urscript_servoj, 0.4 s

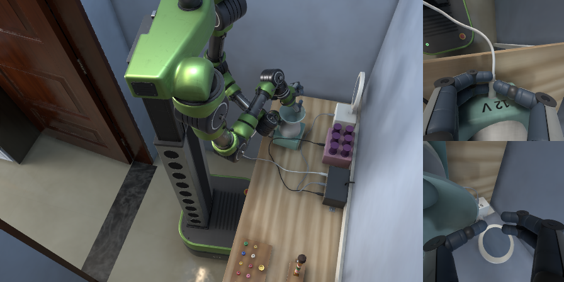R joints -67 12 92 -33 -96 -18, 390 262 1036, 54 54 -65, -20 83 52, 21, tips 0 -19 129, 12 20 130, -12 20 130. L joints -39 -22 98 -50 -100 -68, 272 211 849, 2 27 -96, 31 92 26, 2, tips 0 8 124, 12 -9 131, -12 -12 132. Torso joints 788. Base. Camera 282 -830 2318, -17 53 -83, 98 16 -10
servoj([-1.1703, 0.2129, 1.6030, -0.5786, -1.6800, -0.3214]) # right
rq_move(212) # right
set_thumb([0.000, -0.019, 0.129]) # right
set_index([0.012, 0.020, 0.130]) # right
set_middle([-0.012, 0.020, 0.130]) # right
servoj([-0.6776, -0.3877, 1.7024, -0.8690, -1.7472, -1.1952]) # left
rq_move(252) # left
set_thumb([0.000, 0.008, 0.124]) # left
set_index([0.012, -0.009, 0.131]) # left
set_middle([-0.012, -0.012, 0.132]) # left
set_torso([0.788])
set_base([0.000, 0.000, 0.0000])

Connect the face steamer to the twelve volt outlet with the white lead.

servoj([-1.1946, 0.2150, 1.7503, -0.5877, -1.8118, -0.3745]) # right
rq_move(187) # right
set_thumb([0.000, -0.031, 0.134]) # right
servoj([-0.6686, -0.3731, 1.6953, -0.8710, -1.7449, -1.2063]) # left
rq_move(255) # left
set_thumb([0.000, -0.008, 0.113]) # left
set_index([0.012, 0.009, 0.118]) # left
set_middle([-0.012, 0.007, 0.118]) # left
set_base([0.000, 0.000, -0.0001])
